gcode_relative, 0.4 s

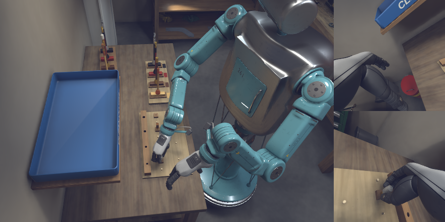R 518 23 49, 0 0 -100, 88 47 0, 15, tips 15 32 125, 24 62 125, 6 62 125. L 537 247 292, 0 0 -100, -100 0 0, 96, tips 15 12 123, 21 -106 124, 4 -106 125. Base. Camera 782 552 1104, -30 -56 -77, -90 43 4

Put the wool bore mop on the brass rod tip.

T1 G91 G1 X0.0 Y0.0 Z0.0 A0.0 B0.0 C0.0 S0.0
T1 M100 (thumb) 0.1 4.5 -1.5
T1 M100 (index) 0.0 -3.0 0.1
T1 M100 (middle) 0.0 -1.8 -0.1
